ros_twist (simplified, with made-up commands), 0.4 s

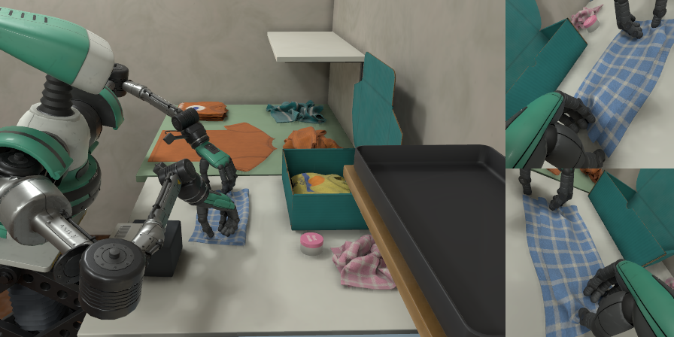R 431 1 816, 2 2 -100, 75 66 3, 17, tips 15 34 123, 21 67 125, 4 64 124, -12 62 121, -27 64 109. L 421 241 816, 3 -3 -100, -85 52 -4, 40, tips 15 -20 124, 21 -75 126, 4 -74 126, -12 -74 121, -27 -76 109. Base. Camera 502 -1009 1418, 2 92 -40, 100 -2 0

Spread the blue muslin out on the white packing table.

right_twist: {linear: {x: -0.002, y: -0.001, z: 0.077}, angular: {x: 0.00, y: 0.00, z: 0.06}}
right_gripper: {position: 0.034}
right_thumb: {thumb_x: 0.001, thumb_y: -0.023, thumb_z: 0.002}
right_index: {index_x: 0.000, index_y: 0.014, index_z: 0.004}
right_middle: {middle_x: 0.000, middle_y: 0.019, middle_z: 0.005}
right_ring: {ring_x: 0.000, ring_y: 0.027, ring_z: 0.000}
right_little: {little_x: 0.000, little_y: 0.023, little_z: 0.000}
left_twist: {linear: {x: -0.001, y: 0.000, z: 0.078}, angular: {x: 0.00, y: 0.00, z: -0.06}}
left_gripper: {position: 0.021}
left_thumb: {thumb_x: 0.004, thumb_y: -0.040, thumb_z: -0.008}
left_index: {index_x: -0.003, index_y: 0.026, index_z: -0.005}
left_middle: {middle_x: -0.001, middle_y: 0.013, middle_z: -0.004}
left_ring: {ring_x: 0.002, ring_y: 0.015, ring_z: 0.000}
left_little: {little_x: 0.000, little_y: 0.015, little_z: 0.003}
cmd_vel: {linear: {x: 0.000, y: 0.000}, angular: {z: 0.000}}
